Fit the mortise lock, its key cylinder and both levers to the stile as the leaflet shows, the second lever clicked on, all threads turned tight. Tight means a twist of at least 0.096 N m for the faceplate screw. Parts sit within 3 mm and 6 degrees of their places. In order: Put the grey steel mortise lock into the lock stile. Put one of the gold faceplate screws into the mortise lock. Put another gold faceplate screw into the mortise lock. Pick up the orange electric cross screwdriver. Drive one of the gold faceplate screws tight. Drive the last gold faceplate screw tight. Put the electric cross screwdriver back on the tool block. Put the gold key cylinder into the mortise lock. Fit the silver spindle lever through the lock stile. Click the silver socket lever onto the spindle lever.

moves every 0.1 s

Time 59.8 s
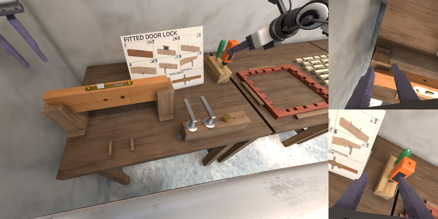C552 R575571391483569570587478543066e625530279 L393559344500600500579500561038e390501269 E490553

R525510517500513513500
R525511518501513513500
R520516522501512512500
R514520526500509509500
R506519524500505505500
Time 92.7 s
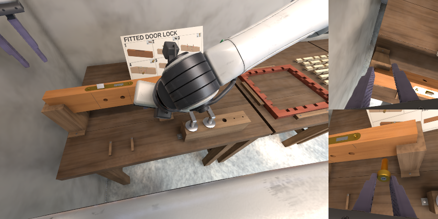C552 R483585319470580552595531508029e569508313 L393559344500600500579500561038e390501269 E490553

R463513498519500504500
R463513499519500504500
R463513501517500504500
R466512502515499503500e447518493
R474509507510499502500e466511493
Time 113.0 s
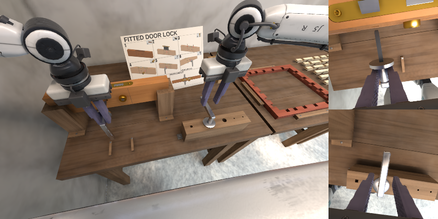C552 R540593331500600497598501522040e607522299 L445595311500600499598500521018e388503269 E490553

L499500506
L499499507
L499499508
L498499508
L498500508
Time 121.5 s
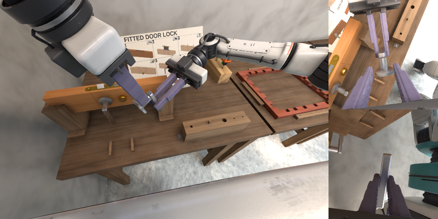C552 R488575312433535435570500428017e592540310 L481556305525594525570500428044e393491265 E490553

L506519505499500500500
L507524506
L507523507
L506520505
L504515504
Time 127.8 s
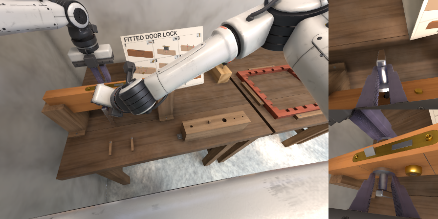C552 R440592328436563544575564516035e549519316 L435597355501600500598499521017e405515287 E490553

hold
L501500499
L502501497
L501500496500500501500
L501500495
L501500495500500500500
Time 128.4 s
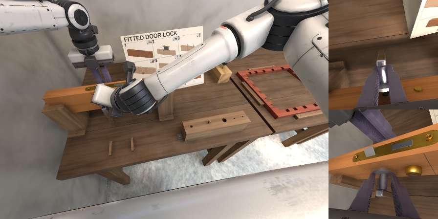C552 R440592328436563544575564516035e549519316 L436597353500600500598500521017e404515286 E490553

L501500496
hold
hold
L500500500
hold
L500500499
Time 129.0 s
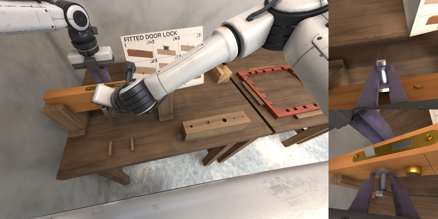C552 R440592328436563544575564516035e550519316 L436597352500600500598500521017e403514286 E490553

R500499506 L501499497
R500499508 L501499494
R500499511 L502500493
R500499512 L502500493
R500499513 L501500495
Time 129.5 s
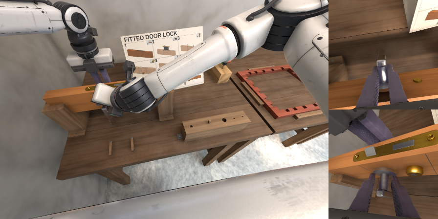C552 R440593329436564543575564516035e550519317 L436597349500600501598500521017e401513284 E490553

L501500495
L502500493
L502500492
L502501490
L502501488
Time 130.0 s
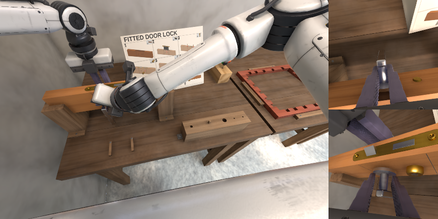C552 R439593328435564542575564517035e550519316 L437597348500600503598499521017e400512283 E490553

hold
hold
hold
R502497512 L502502492
R503497510 L502502494
R503497507 L501501496
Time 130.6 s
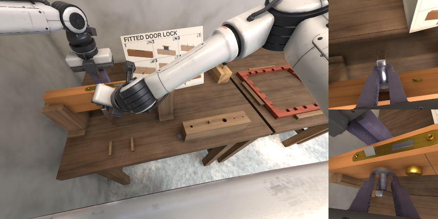C552 R440593328436564543575564517035e550519316 L437597348500600502598500521017e400513283 E490553

R502498504 L501501499e504499502
L500500501e504499502
L499500503e504499502
L499499504e503501502
hold
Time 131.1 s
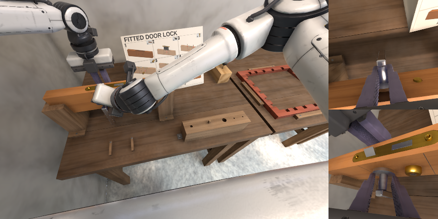C552 R440592329436563545575564516035e550520317 L437597349500600500598500521017e401513284 E490553

hold
hold
R501500501 L500499502
R501500500 L500500500500500500525
hold
R500500500500500500500
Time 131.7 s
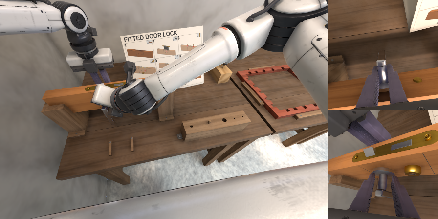C552 R441592328437563545575564516035e550520317 L437597348500600500598500521017e401512284 E490553

R500500500e498496499
hold
hold
L500499500
L500489500
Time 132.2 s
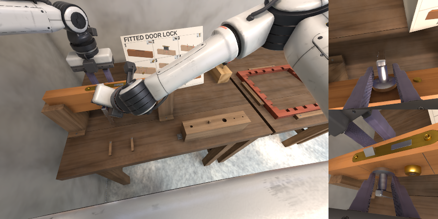C552 R441592328437563545575564516035e549519316 L437597348500600500598500521042e401513284 E490553

R501498499 L500478500
R508492494 L500467500
R515485489 L500459500e503482494
R523477483 L500454499e505480494
R528473479 L501454499e507481495
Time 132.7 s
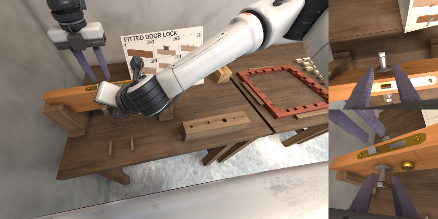C552 R448584323436563545575564516035e555514315 L436576348500600501598500521042e402505281 E490553

R529472479 L500458500
R526474481 L500463500
R520480485e518482491 L500471500
R514487489e512485492 L500480500
R507494494 L500490500
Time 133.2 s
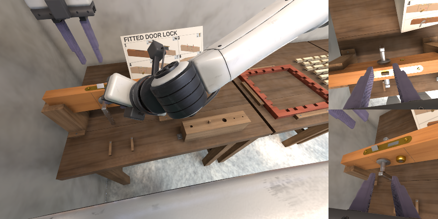C552 R460573314436563545575564516035e567504311 L437560348500600500598500521042e405499280 E490553

hold
hold
hold
hold
hold
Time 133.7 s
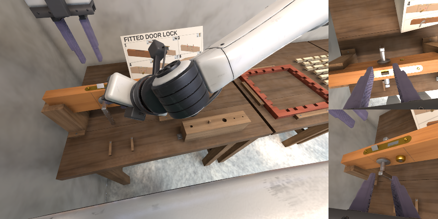C552 R460573314437563545575564516035e567504311 L437560348500600500598500521042e406498280 E490553

hold
hold
hold
hold
hold
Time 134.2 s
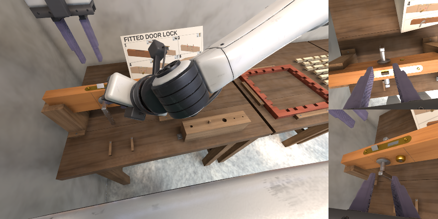C552 R460573314437563545575564516035e567504311 L437560348500600500598500521042e406498280 E490553

done
